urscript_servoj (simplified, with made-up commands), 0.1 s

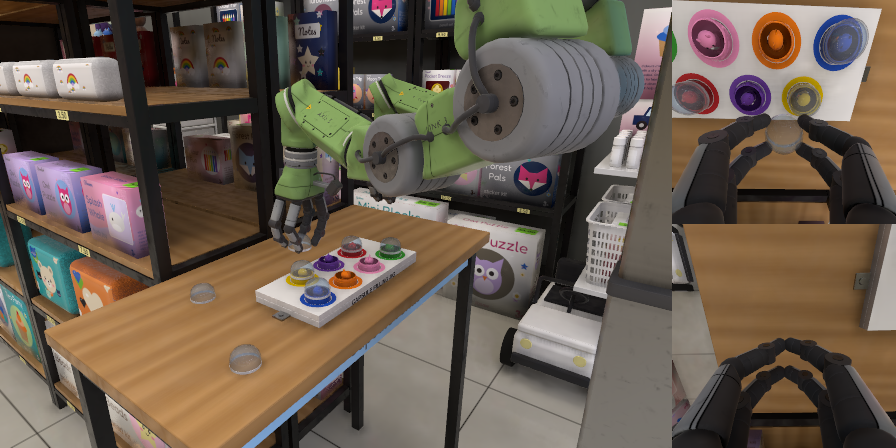R joints 14 -19 78 43 134 128 30, 484 -297 89, 0 0 -100, -1 100 0, 0, tips 18 -4 147, 18 8 147, -18 6 147, -18 -6 147. L joints -22 -26 80 49 42 -125 -25, 459 55 87, 6 1 -100, -1 100 1, 29, tips 19 22 146, 18 -23 146, -18 -21 146, -18 22 146. Torso joints 758. Base. Camera -101 649 403, 59 -74 -33, -79 -62 -2
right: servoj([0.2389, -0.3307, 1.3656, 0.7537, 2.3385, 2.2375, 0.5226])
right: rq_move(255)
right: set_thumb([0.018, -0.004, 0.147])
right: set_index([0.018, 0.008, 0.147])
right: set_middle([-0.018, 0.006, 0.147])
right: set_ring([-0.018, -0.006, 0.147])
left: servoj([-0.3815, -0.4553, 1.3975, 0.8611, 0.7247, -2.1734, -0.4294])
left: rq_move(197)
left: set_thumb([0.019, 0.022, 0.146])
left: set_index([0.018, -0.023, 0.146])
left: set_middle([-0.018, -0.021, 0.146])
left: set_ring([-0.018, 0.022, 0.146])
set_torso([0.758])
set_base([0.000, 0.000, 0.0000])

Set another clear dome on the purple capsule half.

right: servoj([0.2387, -0.3298, 1.3648, 0.7537, 2.3391, 2.2368, 0.5235])
right: set_thumb([0.018, 0.000, 0.144])
right: set_index([0.018, 0.001, 0.144])
right: set_middle([-0.018, 0.000, 0.144])
right: set_ring([-0.018, 0.001, 0.144])
left: servoj([-0.4902, -0.4693, 1.3946, 0.8505, 0.7081, -2.1378, -0.3405])
left: rq_move(227)
left: set_thumb([0.019, 0.019, 0.146])
left: set_index([0.018, -0.017, 0.145])
left: set_middle([-0.018, -0.016, 0.145])
left: set_ring([-0.018, 0.017, 0.144])
set_base([0.000, 0.000, 0.0001])
